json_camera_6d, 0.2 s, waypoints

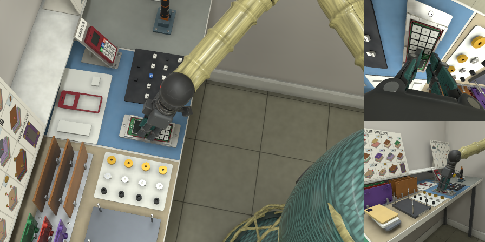R -97 24 1525, -37 45 81, -15 83 -53, 22. Base. Camera 2245, 5 -41 -91
{"arm": {"position": [-0.097, 0.024, 1.525], "rotation": [0.915, 0.324, 0.242, -0.153, 0.831, -0.534], "gripper": 0.022}, "base": [0.000, 0.000, 0.000]}

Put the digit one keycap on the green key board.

{"arm": {"position": [-0.097, 0.024, 1.525], "rotation": [0.915, 0.324, 0.242, -0.153, 0.832, -0.534], "gripper": 0.028}, "base": [0.000, 0.000, 0.000]}
